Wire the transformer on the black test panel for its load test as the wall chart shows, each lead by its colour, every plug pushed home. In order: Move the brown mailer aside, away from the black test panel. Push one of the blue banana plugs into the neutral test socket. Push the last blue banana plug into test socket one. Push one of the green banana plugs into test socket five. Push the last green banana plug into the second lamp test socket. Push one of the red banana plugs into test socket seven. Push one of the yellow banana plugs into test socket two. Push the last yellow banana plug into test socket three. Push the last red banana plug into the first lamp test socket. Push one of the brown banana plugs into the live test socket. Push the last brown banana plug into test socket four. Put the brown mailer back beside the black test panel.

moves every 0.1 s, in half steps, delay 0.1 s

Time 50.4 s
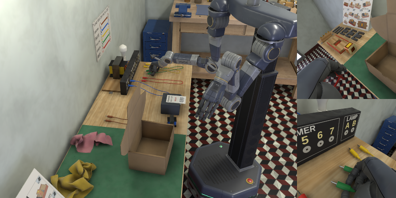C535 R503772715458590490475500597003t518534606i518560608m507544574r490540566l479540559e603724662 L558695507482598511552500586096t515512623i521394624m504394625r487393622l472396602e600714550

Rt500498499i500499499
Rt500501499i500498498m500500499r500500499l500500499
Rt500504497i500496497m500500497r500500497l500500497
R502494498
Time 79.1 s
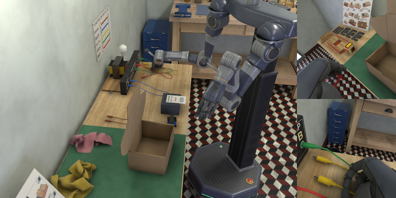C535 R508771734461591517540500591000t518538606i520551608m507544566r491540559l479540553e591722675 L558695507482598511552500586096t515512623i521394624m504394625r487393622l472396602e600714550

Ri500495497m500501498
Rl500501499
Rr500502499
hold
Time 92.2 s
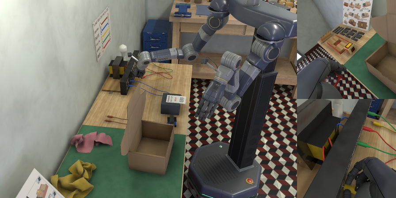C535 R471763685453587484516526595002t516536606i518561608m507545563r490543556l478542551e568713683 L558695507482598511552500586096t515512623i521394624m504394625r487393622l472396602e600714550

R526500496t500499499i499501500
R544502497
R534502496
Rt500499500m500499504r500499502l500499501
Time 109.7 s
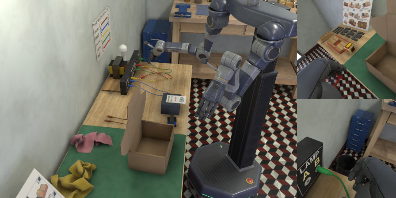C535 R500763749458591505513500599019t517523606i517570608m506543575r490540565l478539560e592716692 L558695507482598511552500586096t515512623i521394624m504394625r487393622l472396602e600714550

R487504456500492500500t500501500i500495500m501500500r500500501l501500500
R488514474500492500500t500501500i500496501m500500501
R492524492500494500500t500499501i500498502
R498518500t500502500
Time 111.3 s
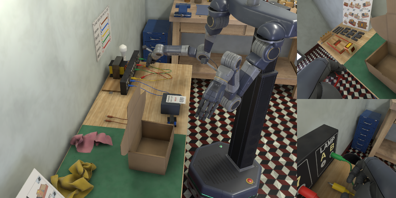C535 R496767742458591503507500600010t518529606i517566609m506544574r490540566l479539559e592717690 L558695507482598511552500586096t515512623i521394624m504394625r487393622l472396602e600714550

R490504504500512500500
R488512506500514502500i500499499
R496526504i500499500
R502526500
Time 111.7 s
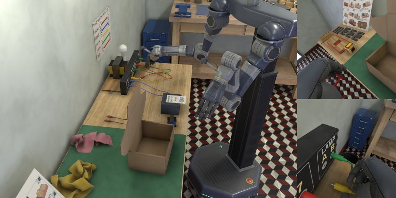C535 R494769743458590506514500599010t518529606i517565607m506544574r490540566l479539559e588716691 L558695507482598511552500586096t515512623i521394624m504394625r487393622l472396602e600714550

hold
R502504498i500499500
R502502498
Ri500498500
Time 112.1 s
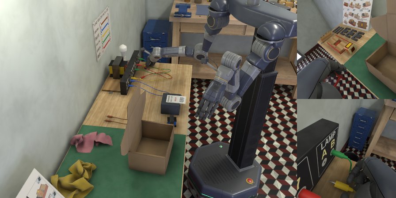C535 R494772743458590506514500599010t518529606i518565608m506543574r490540566l479539559e587716691 L558695507482598511552500586096t515512623i521394624m504394625r487393622l472396602e600714550

Rt500505500i501495500
hold
Ri501495500
Ri500495500
Rt500501500i500495500
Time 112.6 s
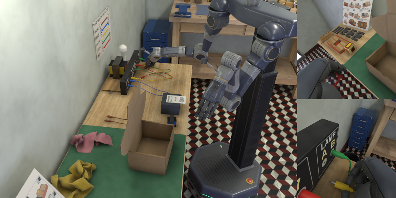C535 R494772743458590506514500599003t518534606i519561608m506543574r490540566l479539559e587716691 L558695507482598511552500586096t515512623i521394624m504394625r487393622l472396602e600714550

Rt500501500i500495500
Rt500499500i500498499
Rt500502498i500496497m500500499r500500499l500500499
Rt500505497i501493496m500500497r500500497l500500497
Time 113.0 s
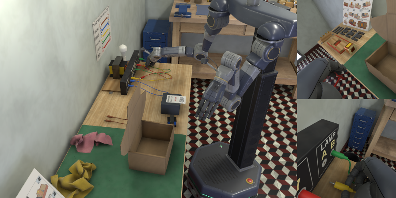C535 R494772743458590506514500599002t518534606i518558608m506543574r490540566l479539559e587716691 L558695507482598511552500586096t515512623i521394624m504394625r487393622l472396602e600714550

Rt500506497l501500497
R502498496m500500497r500500497
R504488496t501505498m500500497r500500497l501501498
R504474498m500500497l500500498e504498508
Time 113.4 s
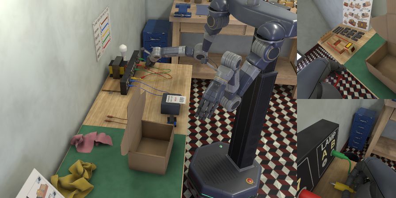C535 R494771743458591506514500599000t517535606i519557607m506544570r490540562l479540556e588716691 L558695507482598511552500586096t515512623i521394624m504394625r487393622l472396602e600714550

R502460498t501506498i501494498m500500497r500500497l500500498
R502446490496500500500i501494497m500500497r500500497l500500498
R502438474492502500500
R499448452490504502500m500500497r500501497l500501498
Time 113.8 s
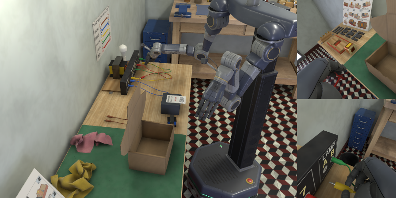C535 R494760740458591503515503599000t518535606i519556608m506544566r491540559l479540553e589716691 L558694507482598511552500586096t515512623i521394624m504394625r487393622l472396602e600714550

R491472426488502502500
R485492410486502502500e490504488
R483498408486504502500m500501498r499501499l500501499
R483498408486502502500
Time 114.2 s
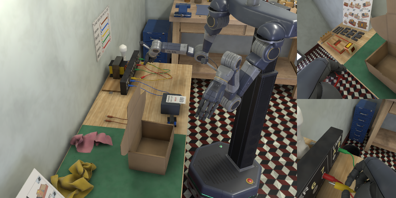C535 R492757724457590497517512598000t517535606i519556608m506544564r491541557l479541552e588717689 L558695507482598511552500586096t515512623i521394624m504394625r487393622l472396602e600714550

R485498408486502502500
R487500412488504502500t501506497r500502499
R485504416488502502500e480498492
R483510430490502502500e480496496
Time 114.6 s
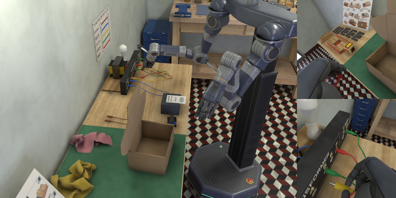C535 R488757702455589488519522596001t517535606i519556608m506545563r490543556l478542551e583718685 L558695507482598511552500586096t515512623i521394624m504394625r487393622l472396602e600714550

R483520448494502502500e480496496
R485524464496500500500
R488522476
R494514486
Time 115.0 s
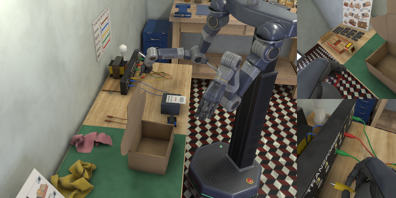C535 R484762693455588485519525595001t517535606i519556608m506545563r490543556l478542551e580717684 L558695507482598511552500586096t515512623i521394624m504394625r487393622l472396602e600714550

hold
R502500500
hold
hold
R494498502
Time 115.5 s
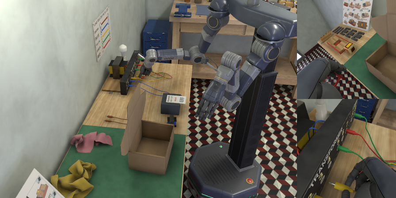C535 R484763692455588485519526595001t517535606i519556608m506545563r490543556l478542551e579717683 L558695507482598511552500586096t515512623i521394624m504394625r487393622l472396602e600714550

R488496504500502500500
R486496504
R488498504
R490498504
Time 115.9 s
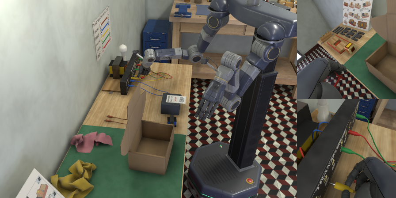C535 R481763693455588486520526595001t517535606i519556608m506545563r490543556l478542551e577716684 L558695507482598511552500586096t515512623i521394624m504394625r487393622l472396602e600714550

R490498502
hold
hold
hold
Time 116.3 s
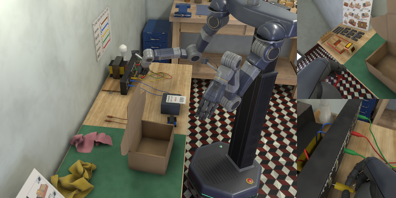C535 R479763693455588486520526595001t517535606i519557608m506545563r490543556l478542551e574715685 L558695507482598511552500586096t515512623i521394624m504394625r487393622l472396602e600714550

R498498500t502512494i503488493m500500501r500500501
R496498500t503520488i504482487r500499501l500500501
R492498500t504524485i505478484r500500501
R486498500t504524484l501500500
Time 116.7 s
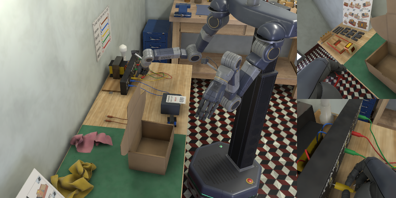C535 R478763693455588486520526595000t517536606i518557608m506545564r490542557l478542552e574714685 L558695507482598511552500586096t515512623i521394624m504394625r487393622l472396602e600714550

R482496500i506477483m500500499r500501499l500500499
R478494500
R476496500i506477482
R476496500
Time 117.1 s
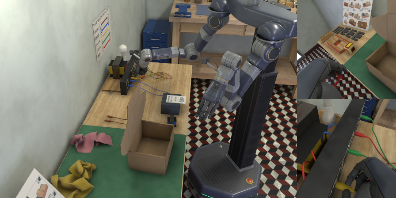C535 R476763693456588486521526594000t516537606i518557608m506545563r490543556l478542551e571713685 L558694507482598511552500586096t515512623i521394624m504394625r487393622l472396602e600714550

R474494500
R472496500
R472496500
hold
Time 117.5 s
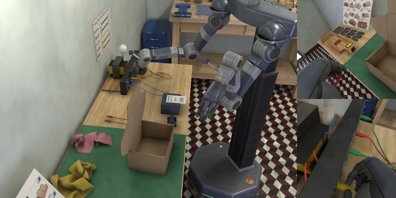C535 R475763693456589486522526594000t514537605i518558608m506545563r490543556l478541551e569712685 L559694507481598512552500586096t515512623i521394624m504394625r487393622l472396602e600714550

R474496500
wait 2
R490496502t504512494i503486493
R502498504t501500500i500499500
R504498504t500498500i500501500
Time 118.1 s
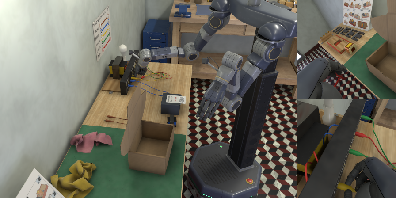C535 R475763693455588486521526594000t514537605i518558609m506545563r490543556l478541551e570713685 L559694507481598511552500586096t515512623i521394624m504394625r487393622l472396602e600714550

R502500502t500497500i500503500
Rt500496501i500504500
R504496500t501494501i499506499m500499503r500499502l500500501
R510482500500498500500t502494501m500499506r500498505l500500503e506500508
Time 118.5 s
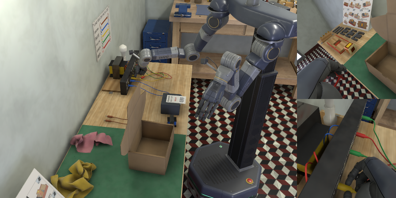C535 R475763693455588486520526595005t513533606i518561609m506545563r490543556l478541551e571713685 L558695507482598511551500586096t515512623i521394624m504394625r487393622l472396602e600714550

R518468502502492500500t503498500i499502499m500500507r500499504l500499503e514502510
R522472506506478498500t503500500m500500506r500497504l501498505e530508508
R524484508510462498500m500500505r500498504l501499503e544514507
R526494512514450500500m500500504e558518503
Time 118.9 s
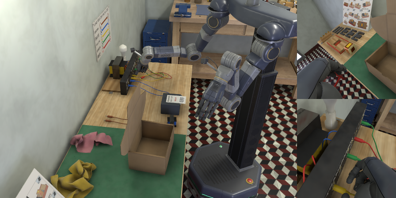C535 R478758694456589484512524596010t516529606i517565608m506544570r490541561l478540555e575714687 L558695507482598511552500586096t515512623i521394624m504394625r487393622l472396602e600714550

R528498518516444502500l500500502e566520497
R528500518516442504500r500500502e568518491
R528502516514442506500m500500501e566516485
R526504516514444508500l501500501
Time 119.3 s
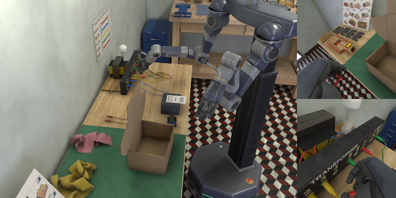C535 R484758698463590477473513595009t517530606i517565608m506544574r490540564l478540558e589718686 L558695507482598511552500586096t515512623i521394624m504394625r487393622l472396602e600714550

R524508516514448508500r500501501e544514469
R518512514510458506500e526512466
R510516512506470504500l500499501e510506476
R504512506504484502500e504502490
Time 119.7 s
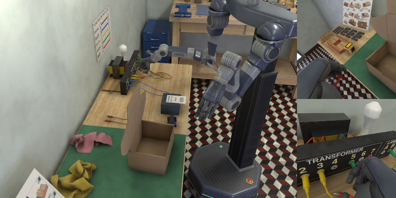C535 R489760701468591472437502577009t517530606i517565608m506543574r490540566l479540559e599722679 L558695507482598511552500586096t515512623i521394624m504394625r487393622l472396602e600714550

hold
hold
hold
R494506504500498500500
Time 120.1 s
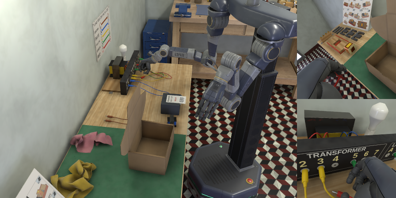C535 R489761702469591472433500574009t517530606i517565608m506543574r490540566l479539560e599722679 L558695507482598511552500586096t515512623i521394624m504394625r487393622l472396602e600714550

R488514506500496500500
R490516506
R498518502
R508518498
